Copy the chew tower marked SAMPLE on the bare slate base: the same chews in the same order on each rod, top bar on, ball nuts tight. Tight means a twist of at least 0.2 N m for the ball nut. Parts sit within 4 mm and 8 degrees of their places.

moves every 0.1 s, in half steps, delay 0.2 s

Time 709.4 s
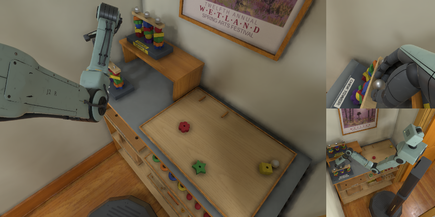C550 R428626438500600502429498570027t520533648i531578650m509579649r487550572e444597341

R502498500498422502500
R502498500498430502500
R500498500498438502500r500500501
R500498500498440500500
R500498500500444500500t500499500
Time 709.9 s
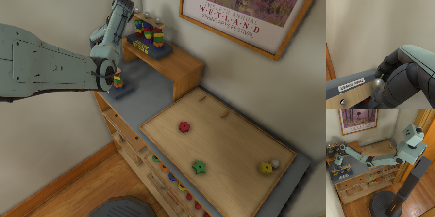C550 R428626438498600501401498513027t520533648i531579650m508580649r487548579e448584355

R500498500500450500500
R500498502498456500500
R500498502498470500500
R500498500
hold
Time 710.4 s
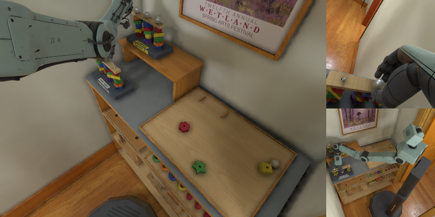C550 R428626438497600499407497462028t520532648i531579650m508580649r487548580e447565370

hold
R500498500502504498500t500501500i500499500m500498500
R500500500502508498500t500504500i500496500m500496500
R500502498500524500500m500496500
R502500498500544500500t500504500i500496500m500496500
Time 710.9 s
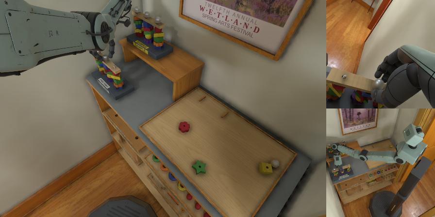C550 R428626438498600499409498460027t520533648i531579650m508579649r487548580e446565370

R502500498500554502500t500501500i500501500m500501500
R500500498500558502500t501508498i499498499m500498499r500500498
R500500498500562500500t502515496i499494498m500494497r500500496
R498500498500566500500t502516495i499492498m500493497
R498500498502572500500t502516495i499491498m500492497r500500496
